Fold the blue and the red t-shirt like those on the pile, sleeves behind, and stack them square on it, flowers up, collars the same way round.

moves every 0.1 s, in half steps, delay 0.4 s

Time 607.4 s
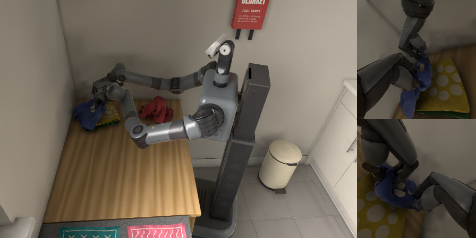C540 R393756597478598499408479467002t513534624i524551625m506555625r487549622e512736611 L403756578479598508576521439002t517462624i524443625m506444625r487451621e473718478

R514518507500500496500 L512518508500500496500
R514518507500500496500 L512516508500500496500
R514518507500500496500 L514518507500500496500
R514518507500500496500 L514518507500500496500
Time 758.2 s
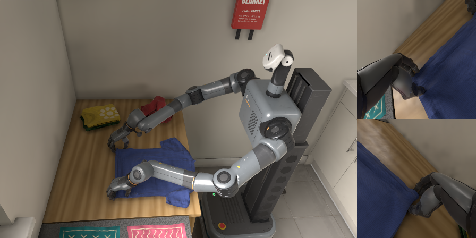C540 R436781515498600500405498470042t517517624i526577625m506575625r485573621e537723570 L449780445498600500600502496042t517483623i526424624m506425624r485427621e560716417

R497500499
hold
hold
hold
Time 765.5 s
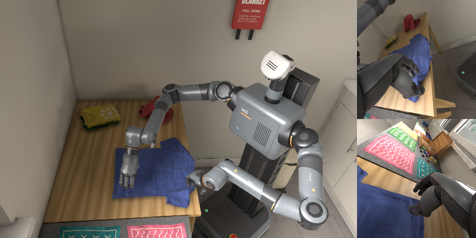C540 R461764449500600499482499402040t517518624i526575625m506575624r485575621e503713555 L537764445499600500552500414040t517481623i526425625m506425625r485425621e628708382

hold
hold
hold
hold
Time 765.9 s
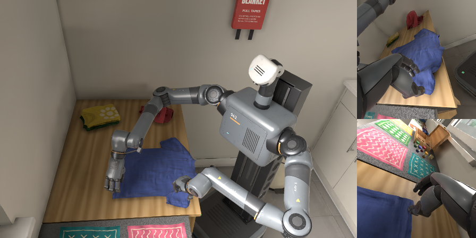C540 R449765445501600500479500402040t517518624i526575625m506575624r485575621e494713549 L524765438501600501549500413040t517481623i526425625m506425625r485425621e612708372

hold
hold
hold
hold
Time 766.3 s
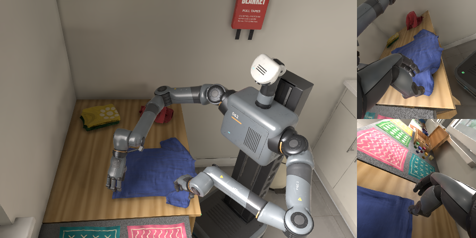C540 R450765445500600500479500402040t517518624i526575625m506575624r485575621e494713550 L525765439500600500549500413040t517481623i526425625m506425625r485425621e613708373

R497506499 L497504499
R496510500 L498510501
R494516501 L499516503
R491520500 L496520502
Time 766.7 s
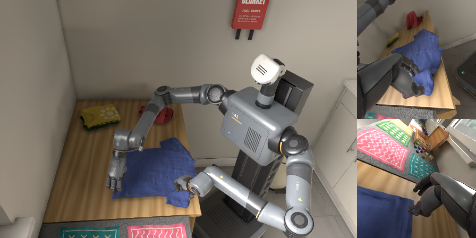C540 R450764446500600500479500402040t517518624i526575625m506575624r485575621e494713550 L526764439500600500549500413040t517481623i526425625m506425625r485425621e613708373

R490526498 L496524500
R490528498 L496528502
R493530499 L496530502
R497532499500502500500 L498530501
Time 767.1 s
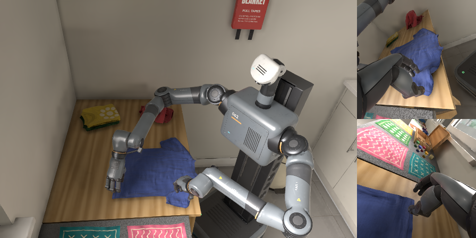C540 R449767446500600500479500402040t517518624i526575625m506575624r485575621e494713549 L525767439500600500549500413040t517481623i526425625m506425625r485425621e612709373

R498532501 L500530500
R498532501 L500530500
R498528501 L500528500
R498524501 L500526500
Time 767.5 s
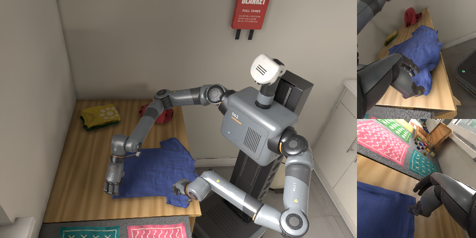C540 R447773445500600500479500402040t517518624i526575625m506575624r485575621e495716547 L524773439500600500549500413040t517481623i526425625m506425625r485425621e611712374

R498518501 L500520500
R502512499 L500512500
R502506499
Lm500499500
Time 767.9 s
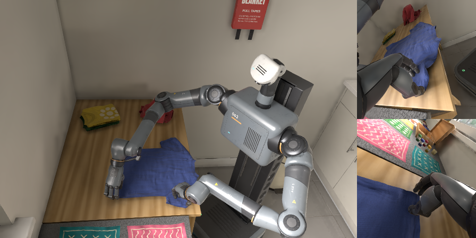C540 R447780445500600500478500402040t517518624i526575625m506575624r485575621e495719546 L524780439500600500549500413040t517481623i526425625m506425625r485425621e611715375

hold
hold
R500504500t501501499 Lt499500500
R500506500 L500506500
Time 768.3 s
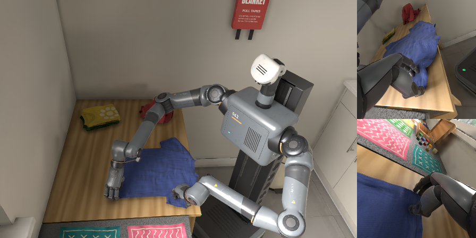C540 R447782445500600500478500402040t516518624i526575625m506575624r485575621e496720545 L524782440499600500549501413039t517482623i526426624m506426624r485425621e611717376

R500508500
Rt501501500 Li500499501
Lm500498501
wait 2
Lt500499500i500498500
Rt501503501i500497500m500498501r500497500 Lt500497500i500503500m500502500r500503500
R501508502t500505500i500495500m500495500r500495500 L500508500t500495500i499506500m500505500r500505500
R500508504 L499508503
R501508506t500505500i500495500m500494500r500495500 L497508503t500496500i499506500m500505500r500505500
R501508506t500504500i500495500m500495500r500495500 Lt500496500i499507499m500505500r500505500
R501508506t500504500i500495500m500495500r500495500 L498508501i499506499m500504500r500505500
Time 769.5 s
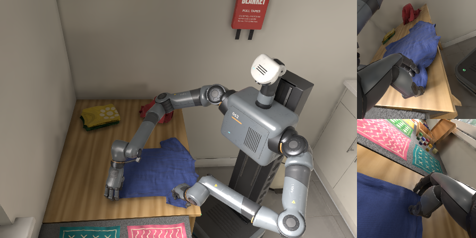C540 R447782445500600500478500402040t516518623i526574625m506575624r485574621e496720545 L524781440499600501549501413039t516481623i526426625m506426624r485425621e611717376

R501510506t500504500i500495500m500495500r500495500 L497508503t500496500i499506500m500504500r500505500
R501510506t500504500i500495500m500495500r500495500 L497508503t501496500m500504500r500505500
R501510506t500504500i499495500m500495500r500495500 L496508502t501495500i500504500m500504500r500505500
R501510506t500504500i499495500m500495500r500495500 L498510501t501495500i500505500m500504501r500505500
